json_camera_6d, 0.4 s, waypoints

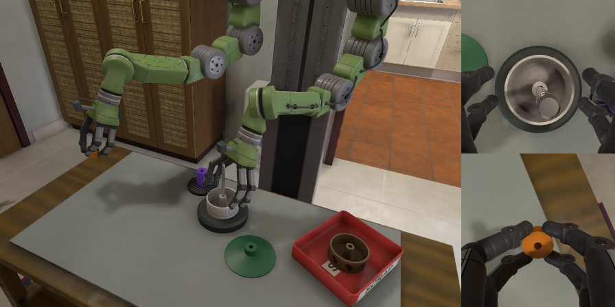R -397 -8 899, -38 90 21, -70 -43 58, 9, tips 19 -13 145, 18 12 146, -18 13 145, -18 -14 145. L -17 102 821, -39 89 22, -62 -44 65, 94, tips 19 55 147, 18 -55 147, -18 -55 147, -18 55 146. Base. Camera 1467, 2 -84 -54
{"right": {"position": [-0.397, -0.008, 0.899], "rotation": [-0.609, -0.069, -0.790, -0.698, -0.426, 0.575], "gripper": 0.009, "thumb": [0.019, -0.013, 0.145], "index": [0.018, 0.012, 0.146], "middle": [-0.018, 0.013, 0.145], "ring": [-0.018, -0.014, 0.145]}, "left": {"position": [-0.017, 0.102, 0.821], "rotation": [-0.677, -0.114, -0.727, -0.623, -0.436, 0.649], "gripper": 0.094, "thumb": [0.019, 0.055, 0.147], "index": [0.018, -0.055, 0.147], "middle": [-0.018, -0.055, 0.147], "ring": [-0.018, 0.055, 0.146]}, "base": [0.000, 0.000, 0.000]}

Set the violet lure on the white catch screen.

{"right": {"position": [-0.396, -0.008, 0.899], "rotation": [-0.609, -0.069, -0.790, -0.698, -0.426, 0.575], "gripper": 0.000, "thumb": [0.018, -0.004, 0.142], "index": [0.018, 0.000, 0.140], "middle": [-0.018, 0.000, 0.140], "ring": [-0.018, -0.001, 0.140]}, "left": {"position": [-0.017, 0.025, 0.773], "rotation": [-0.678, -0.114, -0.726, -0.623, -0.435, 0.650], "gripper": 0.094, "thumb": [0.019, 0.055, 0.147], "index": [0.018, -0.056, 0.147], "middle": [-0.018, -0.055, 0.146], "ring": [-0.018, 0.055, 0.146]}, "base": [0.000, 0.000, 0.000]}
